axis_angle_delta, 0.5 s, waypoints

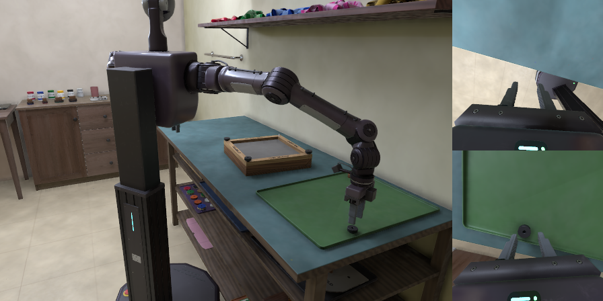R 45 -780 58, 0 0 -100, 96 -28 0, 43. L 434 232 119, 0 0 -100, -44 -90 0, 40. Base. Camera -944 -839 608, 83 45 -34, 48 -88 0

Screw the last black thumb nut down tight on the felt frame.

right position: -0.7 0.4 -3.6
left position: 0.0 0.0 0.0
base: 0.0 0.0 0.0
